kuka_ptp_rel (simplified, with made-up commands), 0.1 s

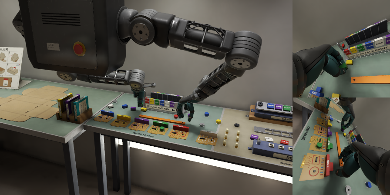R joints 10 82 -53 110 104 -26 -60, 355 -340 61, 0 0 -100, 48 87 0, 36, tips 15 21 124, 24 72 125, 6 72 125, -10 40 66. L joints 39 5 -86 90 -4 -101 103, 423 -71 71, 11 4 -99, -92 -38 -12, 14, tips 15 -33 124, 23 -62 125, 6 -61 125, -10 -43 56. Torso joints 440. Base. Camera -816 -567 650, 87 32 -38, 35 -94 0

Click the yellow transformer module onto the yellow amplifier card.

R: PTP_REL {A1 0.70, A2 -1.05, A3 1.22, A4 -3.91, A5 3.13, A6 -3.01, A7 -3.86}
R: GRIP(36.2)
L: PTP_REL {A1 -0.59, A2 -1.64, A3 -1.66, A4 -0.03, A5 -0.87, A6 -0.03, A7 -0.49}
L: GRIP(0.0)
